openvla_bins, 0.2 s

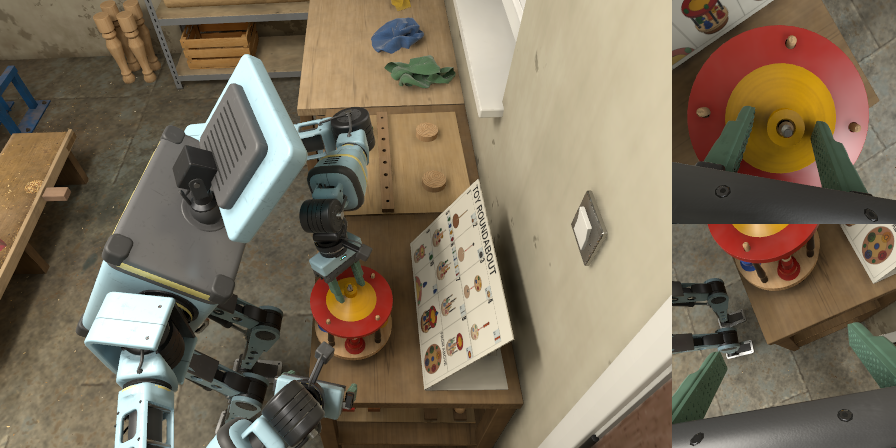R -27 298 960, 17 10 98, 97 15 -18, 110. L 31 145 1151, 29 77 56, -74 55 -39, 52. Base. Camera 1190, -6 -62 -78

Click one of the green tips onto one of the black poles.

128 128 128 128 128 128 255 128 127 127 128 129 129 124 128 128 128
